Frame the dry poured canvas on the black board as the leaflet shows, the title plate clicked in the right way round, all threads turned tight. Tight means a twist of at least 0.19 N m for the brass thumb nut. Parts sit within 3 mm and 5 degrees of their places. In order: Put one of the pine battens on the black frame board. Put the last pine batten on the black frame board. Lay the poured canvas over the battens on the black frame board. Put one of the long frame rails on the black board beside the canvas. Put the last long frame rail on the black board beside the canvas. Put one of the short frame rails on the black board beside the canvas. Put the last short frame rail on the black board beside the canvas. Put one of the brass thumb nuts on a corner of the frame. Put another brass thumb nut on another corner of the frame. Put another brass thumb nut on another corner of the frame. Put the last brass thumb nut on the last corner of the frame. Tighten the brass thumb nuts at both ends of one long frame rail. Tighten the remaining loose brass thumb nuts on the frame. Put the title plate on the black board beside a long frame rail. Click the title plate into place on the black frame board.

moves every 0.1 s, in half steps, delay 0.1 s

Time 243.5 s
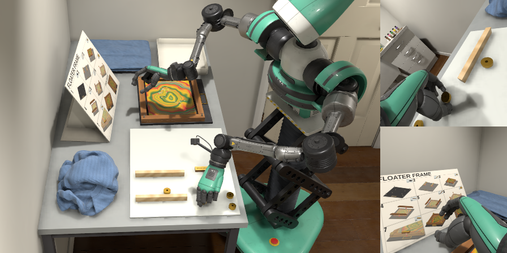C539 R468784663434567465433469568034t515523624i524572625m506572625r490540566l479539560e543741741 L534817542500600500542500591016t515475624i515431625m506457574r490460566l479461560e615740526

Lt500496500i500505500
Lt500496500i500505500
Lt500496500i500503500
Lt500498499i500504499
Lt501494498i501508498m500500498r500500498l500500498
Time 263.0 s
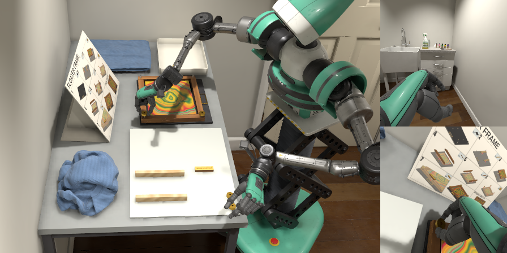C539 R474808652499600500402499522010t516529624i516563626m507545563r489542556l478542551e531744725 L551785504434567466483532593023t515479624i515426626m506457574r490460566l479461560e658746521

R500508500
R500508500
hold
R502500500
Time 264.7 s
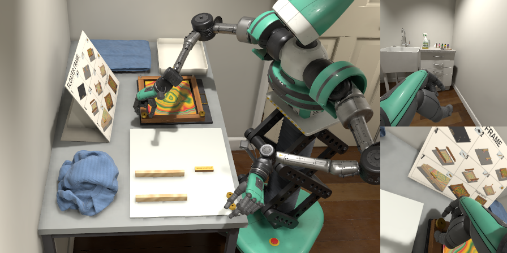C539 R474809652499600500402499522022t515521624i515574625m507543569r490540561l478540555e531745725 L551785504434567466483532593023t515479624i515426626m506457574r490460566l479461560e658746521

Ri500499500r500501503l501499503
Rr500500502
Rr500500502
R500498500r500500502l500500501
Rm499500501
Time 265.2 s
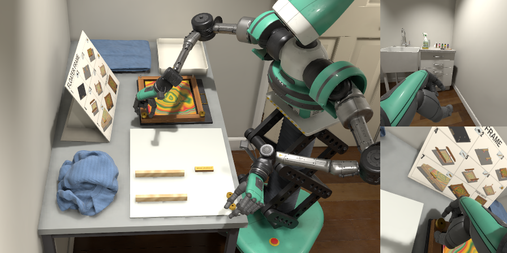C539 R474809652499600500403499522023t515521624i515573625m507544574r490540566l479539559e531745725 L551785504434567466483532593023t515479624i515426626m506457574r490460566l479461560e658746521

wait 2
R505470495 L518500487502498500500
R512444484500498500500 L537500476504496501500
R533442463497488505500 L552498468507494503500
R554456440491480509500 L561498463509492505500
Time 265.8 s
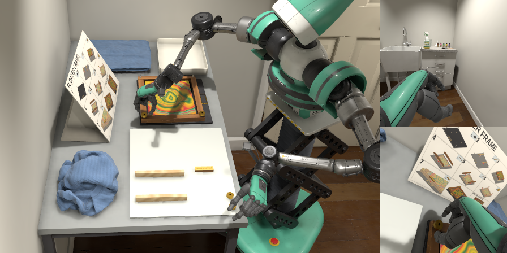C539 R475803650499600500402499522023t515521624i515573625m506544574r490540566l478539559e531743725 L555785501434567466482530594023t515479624i515426626m506457574r490460566l479461560e662743521

R564472428489476510500e495496493 L565500460511492504500
R568486423489472510500 L563498460509492505500
R567492421492470511500 L559498463507492505500
R567496421492470513500 L550500470507492503500
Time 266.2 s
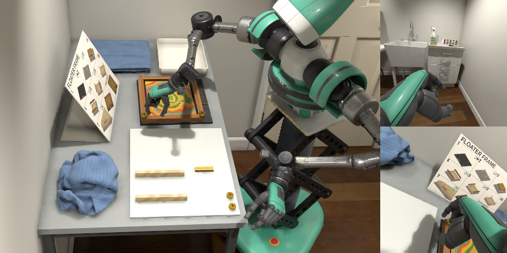C539 R488796636492599492400492504023t515521624i515573625m506544574r490540566l478539559e530743723 L568785493434567466475523594023t515479624i515426626m506457574r490460566l479461560e673732524

R567496421492470513500e487514469 L530500482504496501500
R567494421494468511500e487512464
R565496422496468511500e487516455
R565498422497468510500e487514449
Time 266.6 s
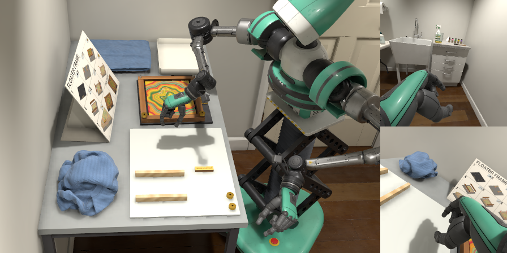C539 R501796620486598485403483485023t515521624i515573625m506544574r490540566l478539559e528746716 L575785489434567466472519594023t515479624i515426626m506457574r490460566l479461560e677726526

R567498421501468510500e485512441
R565498420503466508500e487510437
R565502420505466505500e490508433
R565502420507468503500e492506428
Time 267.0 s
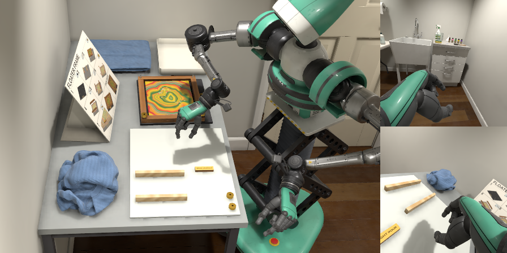C539 R517795601482597481412476459023t515521624i515573625m506544574r490540566l478539559e525749703 L575785489434567466472520594023t515479624i515426626m506457574r490460566l479461560e677726526

R565502420508468501500e495504424
R563502420512468498500e499502421
R563502420512468498500e502498419
R563504418512468496500e508494418
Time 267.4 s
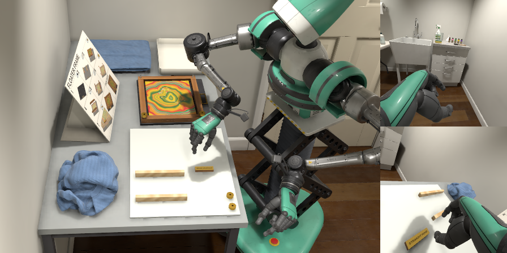C539 R530796585485597483423478440023t515521624i515573625m506544574r490540566l478539559e524750686 L575785489434567466472520594023t515479624i515426626m506457574r490460566l479461560e677726526

R563504418513468494500e514494417
R563504418513470492500e520494416
R561514420513472492500e526500417
R557522423511474490500e531504423
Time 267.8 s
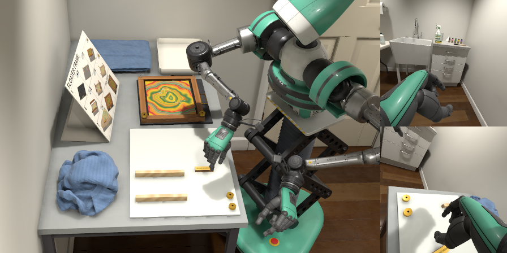C539 R546797566493599492442489420023t515521624i515573625m506544574r490540566l478539559e527749668 L575785489434567466472520594023t515479624i515426626m506457574r490460566l479461560e677726526

R547536436509478491500e531510439 L500498500
R536548454507482493500
R519552477503488495500
R505548493
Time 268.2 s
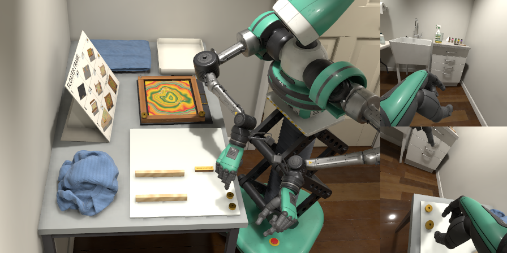C539 R556803553499600499455498411023t515521624i515573625m506544574r490540566l478539559e534751653 L575785489434567466472519594023t515479624i515426626m506457574r490460566l479461560e677726526

R500528500
hold
hold
hold
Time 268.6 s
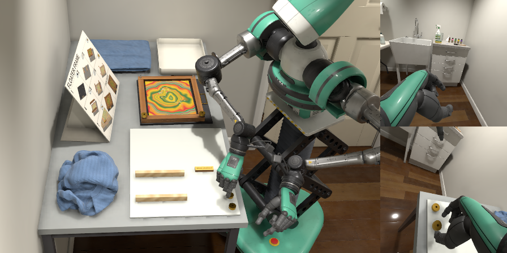C539 R558811551500600499458500409023t515521624i515573625m506544574r490540566l478539559e535754653 L575785489434567466472520594023t515479624i515426626m506457574r490460566l479461560e677726526

R498504500
R498510500502500500500
R498514500
R500516500
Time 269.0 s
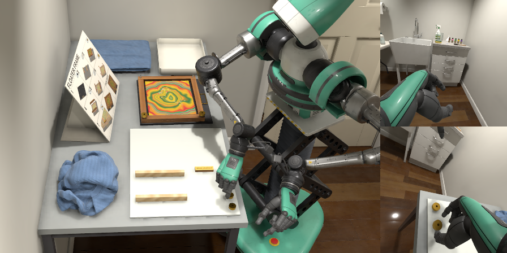C539 R558813551501600500458500409023t515521624i515573625m506544574r490540566l478539559e536754653 L575785489434567466472520594023t515479624i515426626m506457574r490460566l479461560e677726526

R500516502
R500516502
hold
R500502500
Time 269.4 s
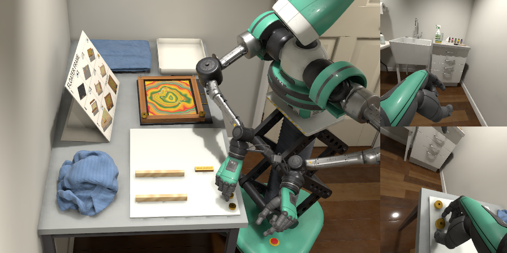C539 R557816551501600500458501409023t515521624i515573625m506544574r490540566l478539559e536756653 L575785489434567466472520594023t515479624i515426626m506457574r490460566l479461560e677726526

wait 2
Rt500504500i500495500
hold
Rt500504500i500495500
Rt499504500i499495500
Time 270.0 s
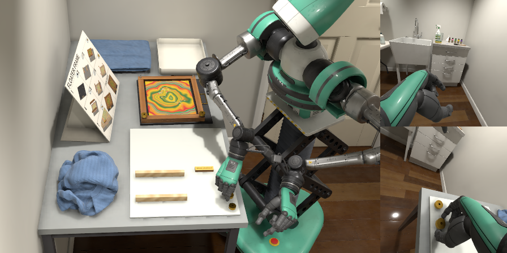C539 R557816551501600500458500409018t516524624i516569625m506544574r490540566l478539559e537756653 L575785489434567466472520594023t515479624i515426626m506457574r490460566l479461560e677726526

Ri499495500
Rt500503500i500495500
Rt500504500i501494500
Rt500504500i500498500
Rt500502500i500496499
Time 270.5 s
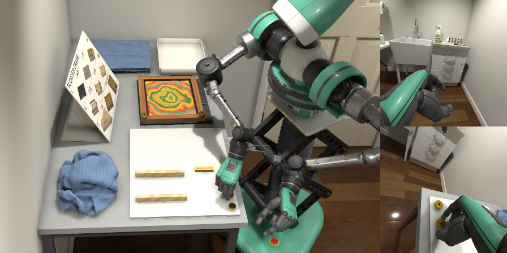C539 R557816551500600500458500409012t515527624i515565626m506544574r490540566l478539559e536756653 L575785489434567466472520594023t515479624i515426626m506457574r490460566l479461560e677726526

Rt501506498i501492497m500500498r500500498l500500499
Rt501510497i502487496m500500497r500500497l501500497
Rt501511497
Rt501512497m500500497r500500497l501501497
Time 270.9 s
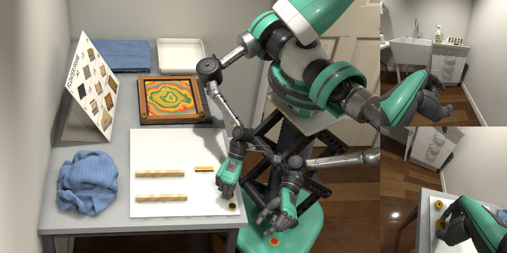C539 R557816551501600500458500409011t515528624i515562625m506544572r490540564l479539558e536756653 L575785489434567466472520594023t515479624i515426626m506457574r490460566l479461560e677726526

Rm500500497r500500497
Rm500500497l501500498
Rm500500497r500500497l500500498
hold
Rm500500497r500501497l500500498
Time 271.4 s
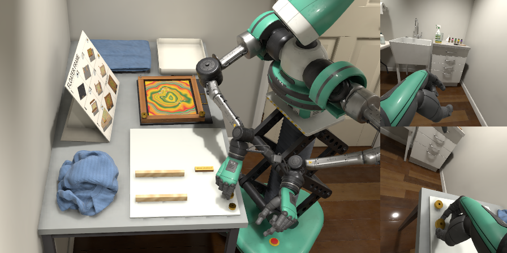C539 R557816551501600500458500409010t515528624i515562625m506544568r490540561l479540554e537756653 L575785489434567466472520594023t515479624i515426626m506457574r490460566l479461560e677726526

hold
R500484500m500500497r500501498l500501498
R500456500e490476499
R500434500m500501498r500501498e488466500
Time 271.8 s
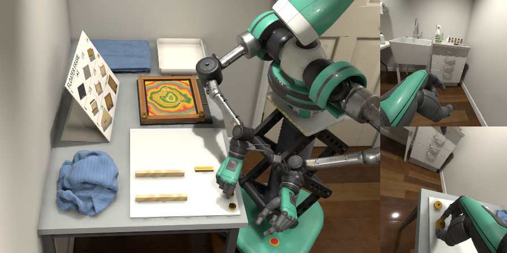C539 R557814551501600500458500409011t515528624i515562625m506544565r490541557l478540552e536756653 L575785489434567466472520594023t515479624i515426626m506457574r490460566l479461560e677726526

R500424500e488464500
R500438502
R500470502
hold
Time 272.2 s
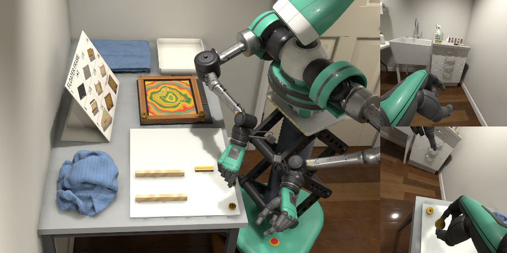C539 R557800551500600500458500409011t515528624i515562625m506545563r490542556l478541551e534749653 L575785489434567466472520594023t515479624i515426626m506457574r490460566l479461560e677726526

hold
B500499499
B499493491
B497482476
B494470459
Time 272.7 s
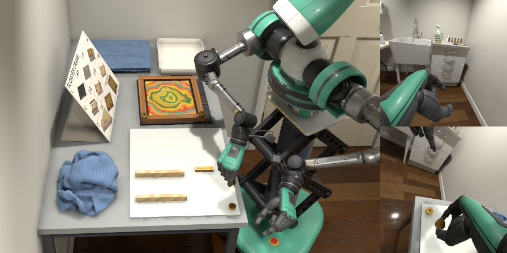C539 R556800552500600501457501410011t515528624i515562625m506545563r490542556l478541551e533749654 L574785489433567467473519594023t515479624i515426626m506457574r490460566l479461560e676726526

B491460446
B490454437
B490452434
B490455437
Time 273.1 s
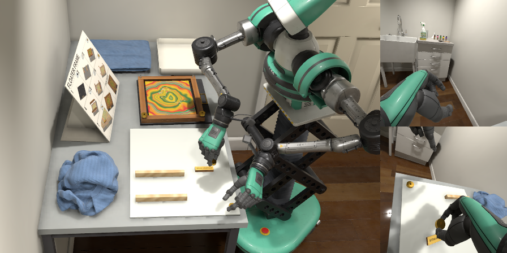C539 R538800581501600500444501417011t515528624i515562625m506545563r490542556l478541551e532749685 L546785517429567477487519597023t515479624i515426626m506457574r490460566l479461560e653726537

B491460445
B493469457
B496480472
hold
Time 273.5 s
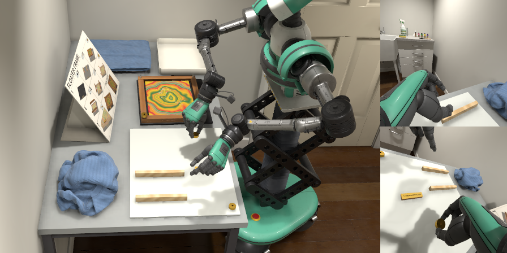C539 R526800613501600500432500427011t515528624i515562625m506545563r490542556l478541551e536749719 L523784548427567488502520598023t515479624i515426626m506457574r490460566l479461560e630726552

hold
R497502496 B500500500
R485500524500506500500
R472498559500512500500
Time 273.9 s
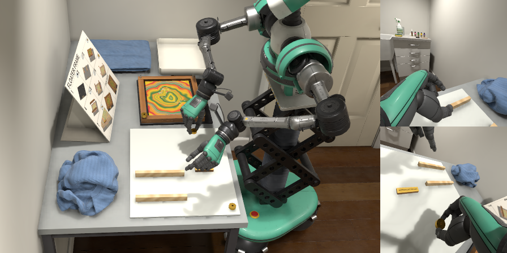C539 R524800619501600500429501429011t515528624i515562625m506545563r490542556l478541551e536749723 L519785553426567491506519598023t515479624i515426626m506457574r490460566l479461560e627726554

R461500578500516500500
R455502581500520500500
R452502584500524500500e498494571
R452500586500524500500e500490569
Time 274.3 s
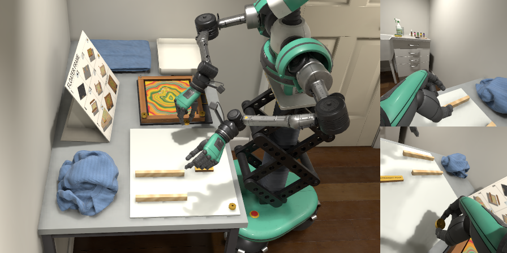C539 R516801634500600500421500438011t515528624i515562625m506545563r490542556l478541551e535749736 L519785555426567491506520598023t515479624i515426626m506457574r490460566l479461560e627726554

R451500590500524500500e506494566
R451502590502526500500e509496563
R452500590502526500500e511496559
R452502588502526500500e512496557
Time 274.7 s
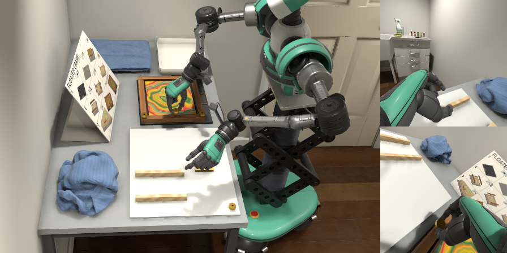C539 R505801653500600499411500454011t515528624i515562625m506545563r490542556l478541551e536748750 L519785555426567491506520598023t515479624i515426626m506457574r490460566l479461560e627726554

R452502588500528500500e516494554
R450500588500528500500e517494550
R450502588500528500500e517494546
R452502590502526500500e517494544
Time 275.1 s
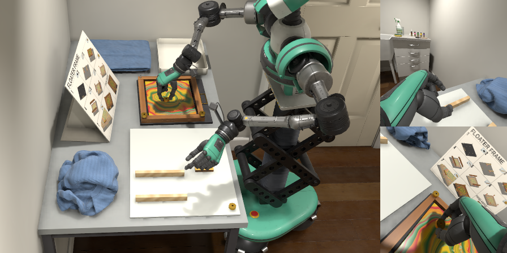C539 R494801673500600499404500474011t515528624i515562625m506545563r490542556l478541551e540747763 L519785554426567491506520598023t515479624i515426626m506457574r490460566l479461560e627726554

R450500588502526500500e518494540
R450500588500526500500e517494536
R452502588500526500500e517492534
R452502590502526500500e517494530
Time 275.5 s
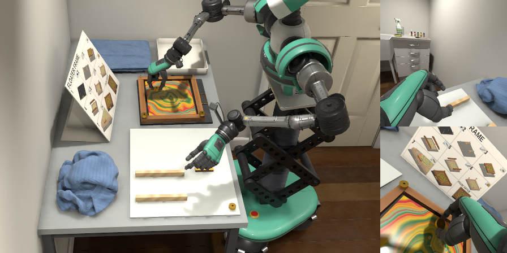C539 R483802692500600500400500493011t515528624i515562625m506545563r490542556l478541551e544746772 L519785555426567491506520598023t515479624i515426626m506457574r490460566l479461560e627726554

R452500588502524502500e516494526
R452502586500524502500e515494522
R457502579500520500500
R462502570500516500500
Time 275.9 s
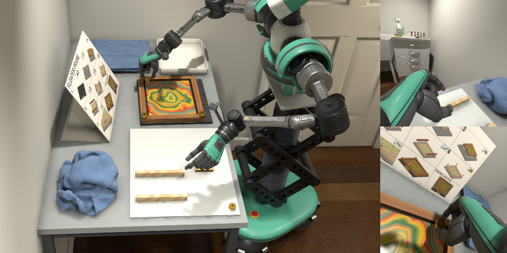C539 R472802711500600500401500512011t515528624i515562625m506545563r490542556l478541551e547744778 L519785555426567491506520598023t515479624i515426626m506457574r490460566l479461560e627726554

R470506557500512500500
R478506544500510500500
R489504522
R497500507502502502500
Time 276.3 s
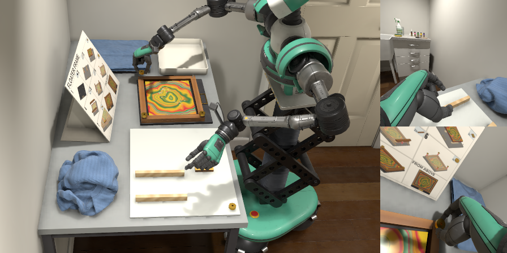C539 R465804724501600500402501522011t515528624i515562625m506545563r490542556l478541551e549744780 L519785555426567491506520598023t515479624i515426626m506457574r490460566l479461560e627726554

hold
hold
hold
hold
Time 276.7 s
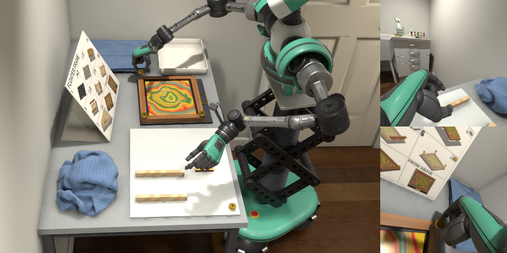C539 R465804725500600500403500523011t515528624i515562625m506545563r490542556l478541551e549744780 L519785555426567491506520598023t515479624i515426626m506457574r490460566l479461560e627726554

R500502500498500498500
R500506500
R500508500498500498500
R498510500497498496500
R498510502497498496500
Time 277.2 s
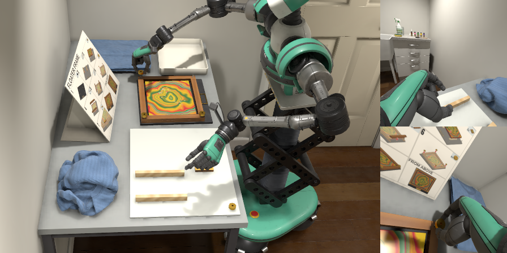C539 R465805725501600499403501523011t515528624i515562625m506545563r490542556l478541551e549745780 L519785555426567491506520598023t515479624i515426626m506457574r490460566l479461560e627726554

R500510502498500498500
R500508502498500498500
R500508500
R500506500
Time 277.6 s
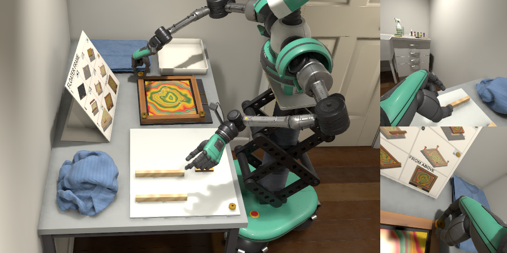C539 R464807725503600497403504522011t515528624i515562625m506545563r490542556l478541551e549746780 L519785555426567491506520598023t515479624i515426626m506457574r490460566l479461560e627726554

R500506500
R502508500
R502508500
R500506500
